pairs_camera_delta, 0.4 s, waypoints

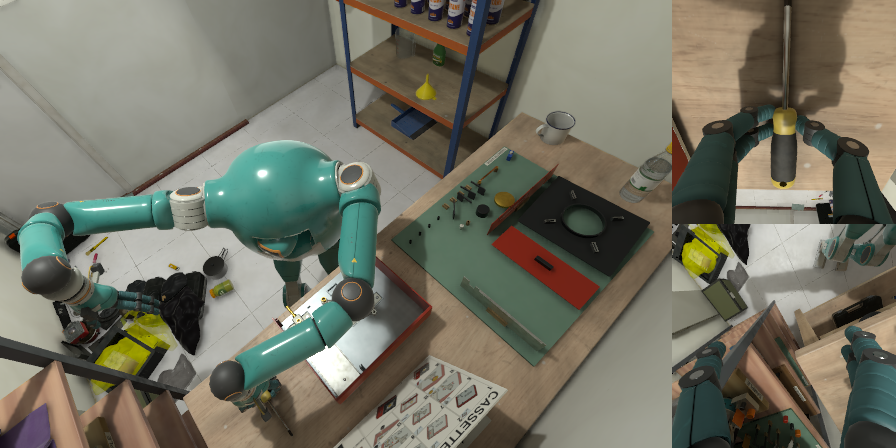R -512 222 844, 12 54 83, 96 -28 5, 126, tips 0 -75 145, 12 74 147, -12 74 147. L -183 436 888, 14 53 84, -77 58 -25, 18, tips 0 19 145, 12 -17 146, -12 -17 146. Base. Camera 972, -13 -54 -83

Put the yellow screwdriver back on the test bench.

R: position x=+0 y=+0 z=+0 rotation rx=-0.1 ry=-0.1 rz=-0.1 thumb thumb_x=+0 thumb_y=+0 thumb_z=+0 index index_x=+0 index_y=+0 index_z=+0 middle middle_x=+0 middle_y=+0 middle_z=+0 | L: position x=+1 y=+0 z=-1 rotation rx=+0.0 ry=-0.1 rz=+0.0 grip=-15 thumb thumb_x=+0 thumb_y=-30 thumb_z=-15 index index_x=+0 index_y=+25 index_z=-11 middle middle_x=+0 middle_y=+23 middle_z=-11 | base forward=+0 left=+0 turn_left=+0.0
